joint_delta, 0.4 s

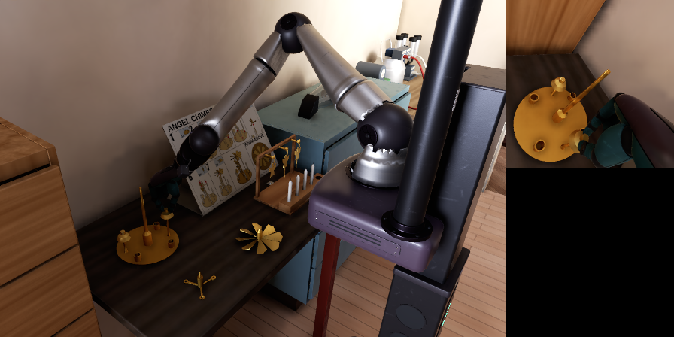R joints 17 65 48 103 56 -26 -96, 552 214 101, 0 1 -100, 86 51 0, 1, tips 15 34 124, 16 55 125, 7 45 63, -10 42 56, -22 42 51. Torso joints 765. Base. Camera -196 796 740, 53 -69 -49, -79 -62 2

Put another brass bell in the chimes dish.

R500506499498490498505499t502511497i502489496m500500500r500500500l500500500 B500500500
